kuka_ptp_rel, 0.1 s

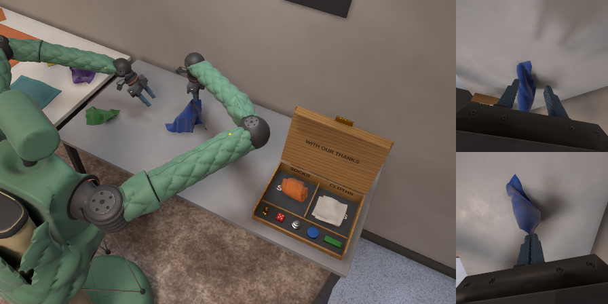R joints 103 39 -104 97 -81 84 136, 822 -164 1001, 0 0 -100, 98 18 0, 2. L joints 102 44 -111 108 -72 42 -26, 770 62 939, 10 -57 -82, 98 17 0, 50. Torso joints 624. Base. Camera -353 -814 2258, 58 23 -78, 42 -91 4

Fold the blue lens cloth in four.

R: GRIP(0.2)
